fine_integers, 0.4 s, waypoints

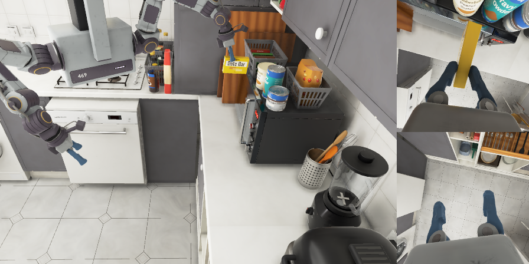R 395 -217 306, 8 48 -87, 99 -11 3, 72. L 313 504 478, 17 28 -94, 86 -51 0, 20. Base. Camera 1186 -316 957, -63 48 -61, 57 82 5
39482,-21724,30576,-20566,-18594,-5622,7200,31270,50429,47773,-25584,-14601,-4322,2010,0,0,0

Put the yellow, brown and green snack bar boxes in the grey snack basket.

39486,-21714,30573,-20573,-18601,-5613,7200,30087,52163,51640,-26394,-13419,-4434,0,-39,26,0
